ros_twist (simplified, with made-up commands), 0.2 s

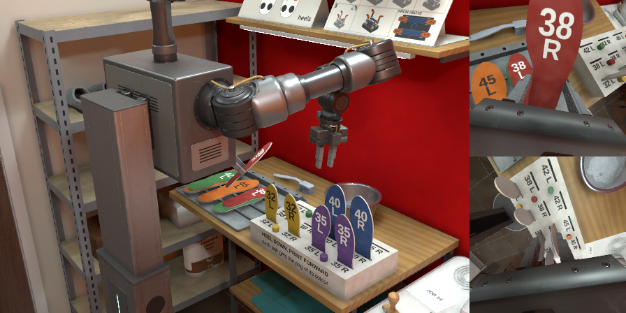R 492 -172 1056, -8 6 -99, 96 -27 -10, 32. L 496 233 909, 47 -49 -73, -65 -75 8, 64. Base. Camera -682 -1155 1722, 59 71 -39, 76 -65 -4

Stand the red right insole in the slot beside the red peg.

right_twist: {linear: {x: 0.048, y: 0.226, z: 0.040}, angular: {x: 0.16, y: 0.24, z: -0.60}}
right_gripper: {position: 0.032}
left_twist: {linear: {x: -0.002, y: -0.114, z: 0.050}, angular: {x: -0.31, y: -0.49, z: -0.36}}
left_gripper: {position: 0.056}
cmd_vel: {linear: {x: 0.000, y: 0.000}, angular: {z: 0.00}}
